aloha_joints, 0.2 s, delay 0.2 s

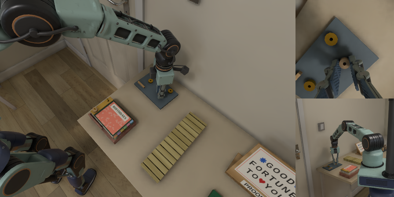R joints 51 77 6 49 -7 55 -165, 472 -496 36, 0 0 -100, -87 -50 0, 20. Torso joints 423. Base. Camera 56 -579 676, 49 17 -86, 35 -94 2
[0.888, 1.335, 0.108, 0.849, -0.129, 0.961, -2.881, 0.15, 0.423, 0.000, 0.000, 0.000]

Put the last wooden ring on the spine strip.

[0.902, 1.115, 0.120, 1.113, -0.134, 0.924, -2.874, 0.09, 0.423, 0.000, 0.000, 0.000]
